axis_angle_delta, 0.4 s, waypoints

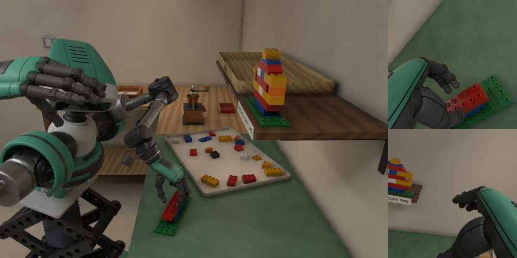R 404 -441 465, 58 42 -70, 80 -12 59, 96, tips 15 -12 123, 21 106 124, 4 106 125, -13 107 122, -28 104 102. L 478 -139 69, 3 -1 -100, -100 9 -3, 33, tips 15 -23 124, 24 -70 125, 6 -70 125, -11 -42 56, -22 -42 51. Base. Camera 683 -865 621, -17 91 -39, 98 19 1

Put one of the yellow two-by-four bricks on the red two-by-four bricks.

right position: 0.0 0.0 -0.1; rotation: -0.96 0.00 -0.28 0.1; index: 0.0 0.0 0.0; middle: 0.0 0.0 0.0; ring: 0.0 0.0 0.0
left position: 3.4 8.2 1.6; rotation: 0.01 0.03 1.00 25.1; gripper: 4.0; thumb: 0.0 0.3 0.0; index: -0.1 -0.3 0.0; middle: 0.0 -0.4 0.0; ring: 0.0 0.2 0.8; little: 0.1 0.2 0.6
base: 0.0 0.0 0.0
